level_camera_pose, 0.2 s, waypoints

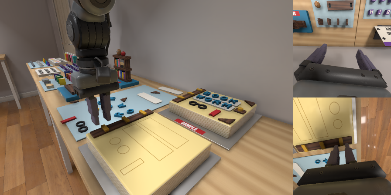R -122 199 343, 0 100 0, -76 0 -64, 21. L -307 20 1224, 0 100 0, -50 0 87, 94. Base. Camera 287, 0 39 92, 100 1 0
R470550336500600500424500436021 L423505556500600500450500587094 B500500500

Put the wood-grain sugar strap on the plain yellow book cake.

R464548343500600499426500433039
